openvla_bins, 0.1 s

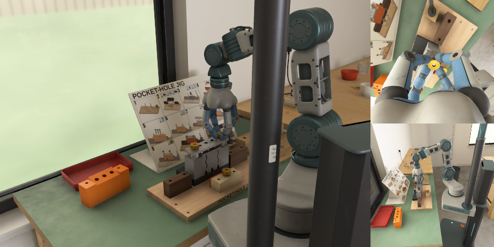R 116 29 1172, 5 93 37, 37 33 -87, 23, tips 0 -18 156, 23 0 158, 0 24 158, -18 0 157. Base. Camera 609, -4 -93 -37

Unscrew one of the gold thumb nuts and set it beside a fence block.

128 129 127 128 130 129 16 128 123 130 138 126 132 128 140 133 119 126 132 128 128 128
